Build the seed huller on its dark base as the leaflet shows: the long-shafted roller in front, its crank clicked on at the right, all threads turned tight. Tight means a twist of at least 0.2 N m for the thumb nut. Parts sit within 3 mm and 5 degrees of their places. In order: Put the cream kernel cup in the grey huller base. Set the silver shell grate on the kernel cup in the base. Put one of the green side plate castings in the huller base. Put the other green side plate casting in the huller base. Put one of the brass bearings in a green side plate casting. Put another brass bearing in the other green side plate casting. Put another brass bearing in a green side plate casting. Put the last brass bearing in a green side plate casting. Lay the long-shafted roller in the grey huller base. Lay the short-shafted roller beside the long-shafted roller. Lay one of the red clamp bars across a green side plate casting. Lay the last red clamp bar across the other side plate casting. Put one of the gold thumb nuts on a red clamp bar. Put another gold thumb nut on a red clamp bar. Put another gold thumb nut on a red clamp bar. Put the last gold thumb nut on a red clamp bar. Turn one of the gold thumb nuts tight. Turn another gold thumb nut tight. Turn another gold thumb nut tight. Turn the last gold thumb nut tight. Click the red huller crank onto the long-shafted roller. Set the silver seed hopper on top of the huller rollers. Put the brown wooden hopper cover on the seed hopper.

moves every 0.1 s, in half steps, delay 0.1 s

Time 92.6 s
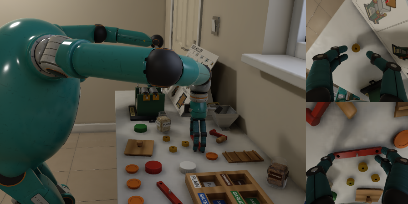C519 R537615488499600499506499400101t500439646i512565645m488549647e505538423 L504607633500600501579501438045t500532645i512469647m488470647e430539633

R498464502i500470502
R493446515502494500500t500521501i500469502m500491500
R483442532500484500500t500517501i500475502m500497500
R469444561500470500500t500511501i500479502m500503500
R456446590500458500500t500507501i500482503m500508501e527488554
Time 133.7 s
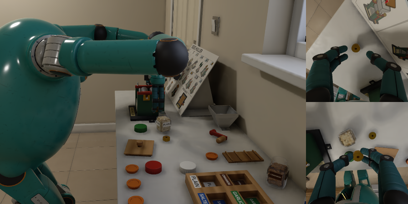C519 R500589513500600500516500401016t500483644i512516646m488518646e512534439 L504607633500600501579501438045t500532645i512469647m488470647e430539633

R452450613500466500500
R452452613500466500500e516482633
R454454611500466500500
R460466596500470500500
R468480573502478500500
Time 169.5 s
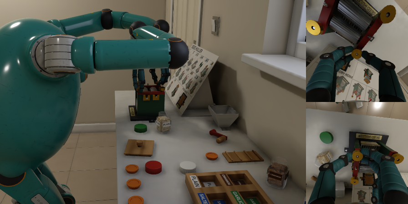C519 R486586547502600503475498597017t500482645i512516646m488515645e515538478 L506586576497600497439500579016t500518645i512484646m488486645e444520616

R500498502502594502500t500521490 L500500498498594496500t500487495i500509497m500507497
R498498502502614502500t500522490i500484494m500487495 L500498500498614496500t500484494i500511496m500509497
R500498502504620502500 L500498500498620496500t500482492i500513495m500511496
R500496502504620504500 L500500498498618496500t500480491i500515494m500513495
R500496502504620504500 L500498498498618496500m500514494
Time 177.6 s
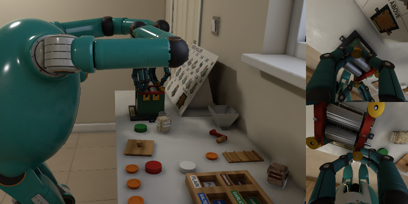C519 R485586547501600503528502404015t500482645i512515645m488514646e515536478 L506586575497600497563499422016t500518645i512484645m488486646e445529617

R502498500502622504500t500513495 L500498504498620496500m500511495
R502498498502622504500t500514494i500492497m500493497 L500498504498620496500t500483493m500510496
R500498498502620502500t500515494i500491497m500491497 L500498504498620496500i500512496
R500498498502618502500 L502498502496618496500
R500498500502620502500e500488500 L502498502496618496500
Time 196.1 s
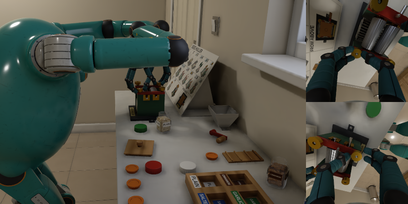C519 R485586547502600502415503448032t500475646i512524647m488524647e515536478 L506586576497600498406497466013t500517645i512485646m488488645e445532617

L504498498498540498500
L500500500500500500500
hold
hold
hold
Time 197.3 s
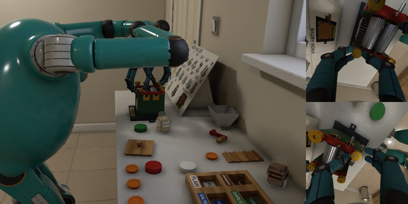C519 R486584546502600502430503428039t500471646i512527647m488528647e515535478 L506585575497600498414496449018t500520645i512483647m488485646e446531617

R509472491494414499500 L491470507506394501500t500508500i500491500m500489500
R519482486494408499500e501478484 L485482513508388499500t500508500i500491500m500488500
R529494483494406501500e502474476 L479494518508388499500i500493500m500490501
R532498481494406503500e502486476 L474498520506388497500t500503500i500496500
R536500479494406503500 L470500523506388495500
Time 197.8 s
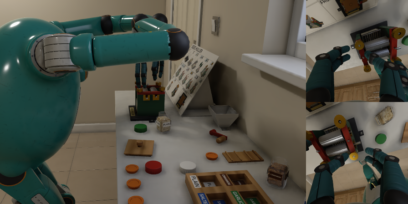C519 R491579543503600499506498400039t500471646i512528647m488528647e515530474 L502580579497600502497502400036t500528645i512474646m488474646e442527621

R539498485494408505500 L468498519505388493500
R541500490495406507500 L463500513503386494500m500499500
R540500502499406506500 L462500503501386494500e474484522
R537500511501406506500 L465498495499388494500
R534500519501406506500 L467498485499388494500
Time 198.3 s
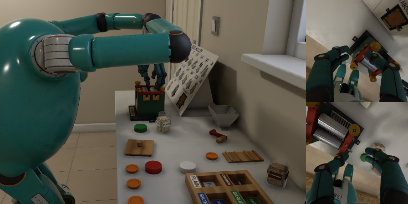C519 R501579541500600497580498440039t500471646i512528647m488528647e516533471 L493579582500600504585502448039t500528645i512472646m488472647e435523627

R531500527503406506500 L468500477497388494500
R525498532505406506500 L471498472495388494500
R521498530504406504500 L475498470495388494500
R516498527506406503500 L480500474494386497500e498484498
R512500519506408501500 L484502479492388499500e496486500
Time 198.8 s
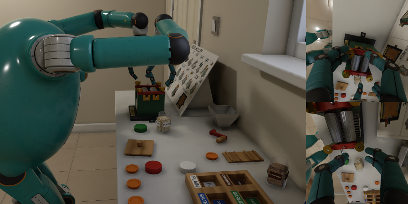C519 R508578549497600499597504524039t500471646i512528647m488528647e515535477 L485579575503600503588496548039t500528645i512472646m488472647e433520628

R507506511506406499500 L489506487492388499500e496492500
R502510504506406499500 L493510493492388501500e496496502
R498516498506406499500 L498514496492388503500e496496502
R498518496506412497500 L500516498492394503500
R500506498504446498500 L502506498496434500500
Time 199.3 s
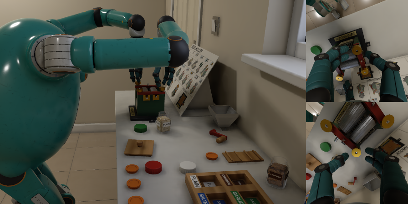C519 R509581551496600501544500590039t500471646i512528647m488528647e515537476 L483582572502600498502502600039t500528645i512472646m488472647e432518629

L498504500498476502500
R500500500500498500500
hold
R500502500500498500500t500501500i500498500m500499500 L500502500500498500500
R498506500500488500500t500505499i500496499m500496499 L500506500500488500500t500496499i500503499m500504499
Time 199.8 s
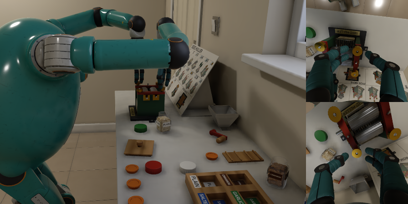C519 R509582550497600502529499596039t500471646i512528647m488528647e515538476 L483582572501600497482503598039t500528645i512472646m488472647e432519629

R498512500500476500500t500504500m500496500 L500512500500478500500t500497500i500503500m500503500
R498516500500472500500t500505499i500495499m500496499 L500516500500472500500t500496499i500503499m500503499
R498518500502474500500t500512497i500490498m500490498 L500516500500472500500t500489497i500509498m500509498
R500510500502484500500t500504500i500496500m500495500 L500510500500484500500t500495501i500506501m500504501
R502502500500494500500t500502501i500497501m500497501 Lt500498501i500502501m500503501
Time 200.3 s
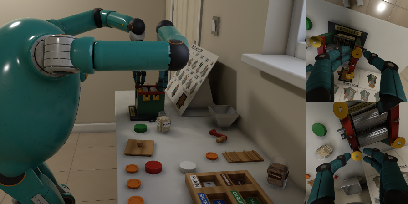C519 R509585550496600502509498600022t500480644i512519646m488520646e515540476 L483586572502600498462503593025t500521643i512479645m488479645e432520629

Rt500496501i500498501m500497501 Lt500505501i500502501m500502501
Rt500504499i500497499m500497499 Lt500504500i500504500m500505500
Rt500515494i500489496m500489496 Lt500491497i500506498m500506498
Rt500525490i500483493m500483493 Lt500480493i500512495m500512495
Rt500524489i500482493m500484494 Lt500500501i500501501m500501501
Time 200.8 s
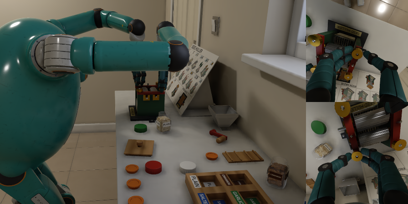C519 R509585550496600502507498600016t500482644i512516645m488515645e515540476 L483586572502600498462503592019t500520644i512484645m488484646e432520629

Rt500524489i500482493m500484494 Lt500496499i500503500m500504499
Rt500522489i500483493m500485494 Lt500486495i500511497m500512496
R500500502500508500500t500521491i500485494m500486495 L500500500500508500500t500477489i500517492m500518492
R500500502498550500500t500519491m500487495 L500500500500548500500i500515493m500516493
R500498502498594500500t500519492i500486495m500488495 L500500500502592498500t500478490i500516494m500516494
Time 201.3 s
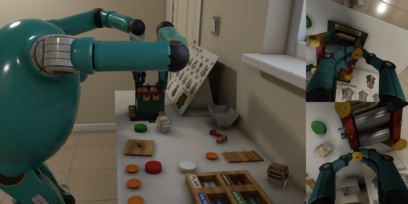C519 R509585550497600502514499599014t500483644i512515645m488514645e515540476 L483586572502600498468503595014t500519644i512487645m488487645e432520629

R500498502498616502500t500518492i500487495m500489495 L500500500502616498500t500479491i500515494
R500500502498620502500t500517493m500489496 L500500500502618498500t500480491
R500500502496622502500i500488495m500490496 L500500500502620496500m500515494e500508502
R500500502496622502500t500517493i500489496 L500500500504620496500t500481492i500514494m500514494
R500500502496620502500t500516493 L500500500504620496500t500482493i500513495
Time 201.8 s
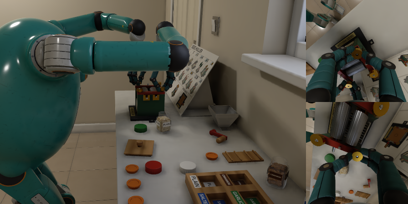C519 R509585550497600502594502535014t500482645i512515645m488514645e516540476 L483586572502600497568501574014t500518644i512487645m488487646e432524630

R502498502496620502500e500492498 L502500500504618498500m500513495
R502498500496620502500m500491496 L502500502504620498500
R502500500498620502500i500490496 L502500502502620496500t500483493i500512496
R502500500498620502500 L502500500502620496500t500484494i500511496m500512496e498504502
R500498500496620502500 L500500500504620496500t500485494m500511496
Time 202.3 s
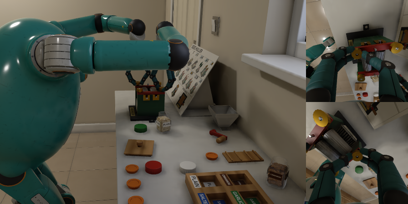C519 R509585550497600502573504431015t500482645i512515645m488514645e516539476 L483586572501600497596498472015t500518645i512487646m488487646e433526630

R500500500496618502500 L502500500504618496500t500486494i500510496
R500500500496620502500t500517493i500488496m500490497 L502500500502618498500t500487495i500509497m500510497
R500498500496620502500 L502500500502620498500t500488495m500509497
R500498500496620502500 L502500500502620496500i500508497
R500500498498620502500 L502500500502620496500t500489496e498504502
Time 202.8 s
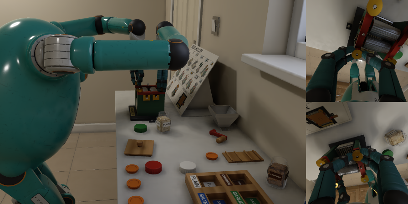C519 R509585551497600502470501405015t500483645i512515646m488514646e515538476 L483586572501600498517498401015t500519645i512486646m488486646e433529630

R500500498498618502500t500515494i500489496m500490496 L502500500502618496500m500508497
R500498498496618502500 L502500500502618496500i500507498
R500500500496620504500t500514495i500491497m500492497 L502500500502620496500
R498500500498618502500t500513495 L500500500502618498500
R498498500498618502500m500493497e500490498 L500500500502618498500t500490496m500507498
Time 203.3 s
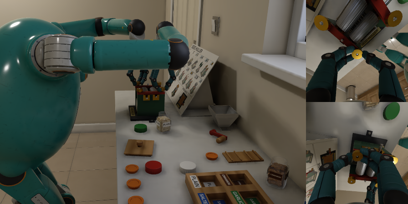C519 R509585550497600502401497485015t500482645i512515646m488514646e516538476 L483586572502600498419500441015t500519645i512487646m488487646e433531630

R498498500496620502500t500512495i500492497 L500500500502620498500i500506498
R498498500496620502500m500494497 L500500500504620496500t500491496m500506498e500500500
R498500500496620502500t500511495 L500500500504620496500
R498498500498610502500t500508497i500494498m500495498 L500500500502610498500t500493497i500504498m500505498
R500498502498568502500t500503499i500498499m500498499 L500500500502568500500t500498499i500502499m500502499
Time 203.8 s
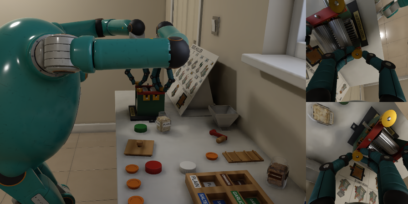C519 R509585550497600502443497582015t500482645i512515646m488515645e516537475 L483586572502600498412503547016t500519645i512486646m488486646e433532630

R500498502500514500500t500499500i500501500m500501500 L500500500500516500500t500501500i500499500m500499500
R500498502502454500500t500498500i500502500m500502500 L500500500498454500500t500502500i500498500m500498500
R500500500504406500500t500497500i500503500m500503500 L500500500498406502500t500503500i500497500m500497500
R500502500504386498500i500503500m500503500 L500500500498386504500t500503500i500497500m500497500
R500500500504380498500 L500500500498380504500t500502500i500497500e500488500
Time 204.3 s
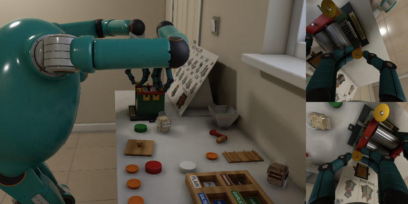C519 R509585550496600502423496563022t500478645i512518646m488517646e515537475 L483586572502600498402502521022t500522645i512483646m488484646e433532630

R500500500504382498500i500502500m500502500 L500500500496382502500t500499500i500496500m500496500
R500500500504380498500i500502500m500503501 L500500500496380502500i500496500m500496500
R500500500504380496500i500502500m500503501 L500500500498380502500t500499500
R500500500504382498500t500499500 L500500500498382502500
R500500500502382498500 L500500500496382502500e498488500
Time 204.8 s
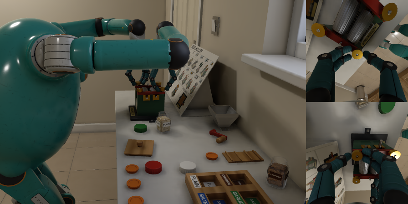C519 R509585551497600502409498458025t500478645i512521646m488521646e516538475 L483586572502600498438499422026t500522645i512479646m488479646e433530630

R500500500504380498500m500501500 L500498500496380502500
R500500500504380498500 L500498500498380504500
R500500498504382498500 L500500500498382504500
R500500500504380498500 L500500500496380502500
R500500500504382498500 L500500500496382502500e496488500
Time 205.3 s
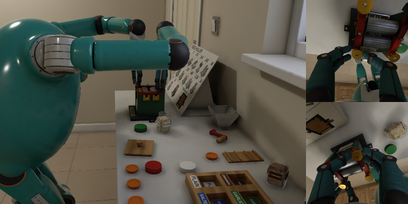C519 R509585550496600502497502400027t500477645i512521646m488522646e516539476 L483586572502600498543497410027t500522645i512478646m488478646e433528630

R500500500504382498500 L500500500498382502500
R500500500504382498500 L500500500498382504500
R500502500504382498500 L500502500496382504500
R500500500504380498500 L500500500496380502500
R500500500504380498500 L500500500498380502500e500486498
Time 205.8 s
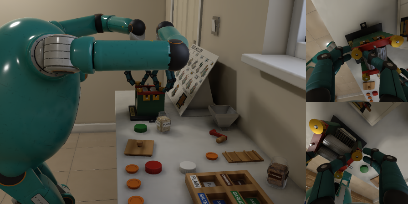C519 R509585550496600502588504453027t500477645i512521646m488522646e515539476 L483586572502600497600498499027t500522645i512478646m488478646e432526630

R500498500504382498500 L500500500498382504500
R500498500504382498500 L500498500498382502500
R500498500504380498500 L500498500496380502500
R500500500504380498500 L500500500496380502500
R500500500504382498500 L500500500498380504500e500484496
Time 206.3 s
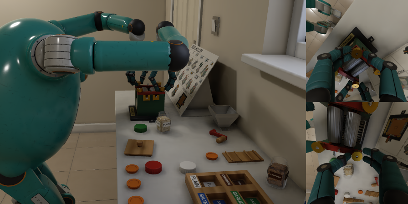C519 R509585550496600502581502559027t500477645i512521646m488522646e516540476 L483586572502600497545502589027t500522645i512478646m488478646e432523629

R500500500504382498500 L500500500498382504500
R500500500504388498500 L500500500496390502500
R500502500502432498500 L500502500498432502500
R500500500500476498500 L500498500500474500500
hold
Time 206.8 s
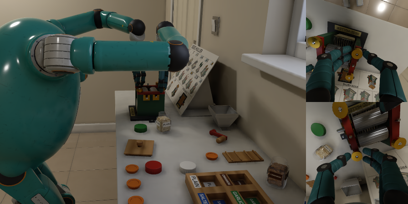C519 R509585551497600502508498600027t500477645i512521646m488522646e515540476 L483586572502600498462503592027t500522645i512478646m488478646e432520629

L500500500
Rt500503500i500497500m500496500 Lt500497500i500503500m500504500
Rt500504500i500496500m500495500 Li500504500
Rt500504500 Lt500497500i500504500m500504500
Rt500500501i500501500m500499500 Lt500501500i500499500m500499500
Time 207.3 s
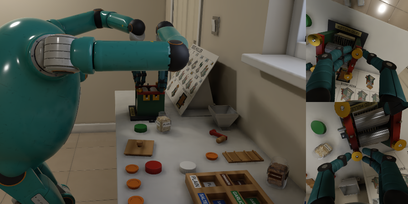C519 R509585550497600502508498600022t500480645i512519646m488518646e515540476 L483586572502600498461503592022t500521645i512481646m488481646e432520629

Rt500506498i500497499m500496499 Lt500495499i500503499m500504499
Rt500515494i500489496m500489496 Lt500485494i500510496m500510496
Rt500524488i500482493m500482492 Lt500477489i500517493m500517493
Rt500522489 Lt500477489i500516494m500515494
R500498502500508502500t500522490i500487495m500484494 L500498498500508500500t500477489i500517494m500515494
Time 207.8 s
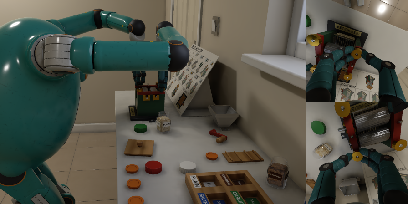C519 R509585550497600502508498600014t500483644i512514645m488515645e515540476 L483586572502600498461503592014t500517644i512485645m488487644e432520629

R500498502500548502500 L500498498500550498500
R500498502498592502500 L500498498502594498500
R500498502496616502500t500520491m500485494 L500498498502616498500e502506500
R502498502496620502500 L500498498502620498500
R502498502496622500500t500519492i500489496m500486495 L500498498502622496500t500479490i500516493
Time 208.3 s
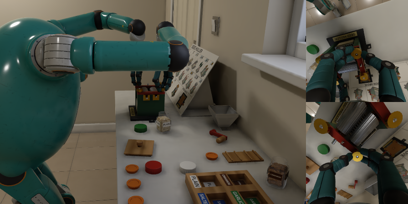C519 R509585550496600502577502564014t500483644i512513645m488515645e515540476 L483586572501600497539502592014t500517644i512485645m488487645e432522629

R502498500496620500500 L500498498504620496500
R502498500496620502500t500519492m500487495 L500498500504620496500
R502498500498620502500t500518492i500490496m500488495 L500498500504620498500
R500498500496620502500t500517493i500491497m500489496 L500498500504620498500e502502500
R500498500496620502500t500516493i500492497e502492500 L500498500504620496500i500515494m500514495
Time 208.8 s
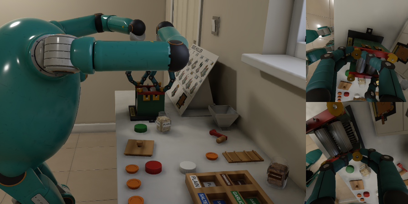C519 R509585551497600502591504460014t500482645i512513645m488514646e515540476 L483586572501600498600499505014t500517644i512485645m488487645e433525629

R500498500496620502500m500490496 L500498502502620496500
R500498500496620502500 L500498502502620496500
R500498500496620502500t500515494i500493498 L500498502504618496500
R500500500496620502500 L500498502504620496500t500480491m500513495
R500498500498620502500 L500498502502620496500i500514495e498504500
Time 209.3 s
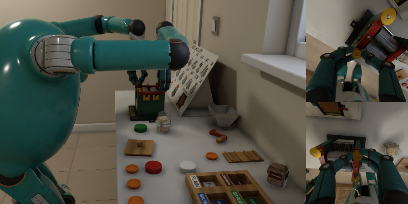C519 R509585551497600502503502400014t500482645i512514645m488515646e516538476 L483586572502600498548497412014t500517644i512486645m488487645e433528630

R500498500498618502500 L502498502502620496500i500513495m500512495
R500500500496620502500 L502498502502620496500t500480491
R500500500496620502500t500513495m500490497 L502498502502620496500t500481492i500512495m500511496
R498498500496618502500m500491497 L502498502502620498500
R498498500496620502500 L502498500504620498500t500482492i500511495m500510496
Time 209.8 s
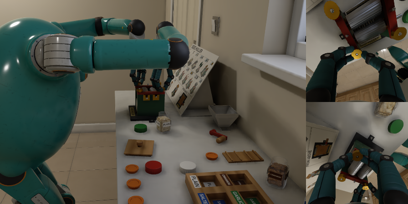C519 R509585550497600502407498463015t500482645i512514645m488515646e515538476 L483586572501600498433499426014t500518644i512486645m488487645e433531630

R498498500498618502500t500512496i500493498 L502498500502618496500e500500500
R498498500498620502500i500494498m500492497 L502498500502620496500t500483493i500511496m500509497
R498498500498620502500t500511496 L502498500502620496500i500510496
R498500502496618502500i500495498m500493497 L502498500502618498500
R500500502496620504500t500510496i500496498 L502498500502620498500
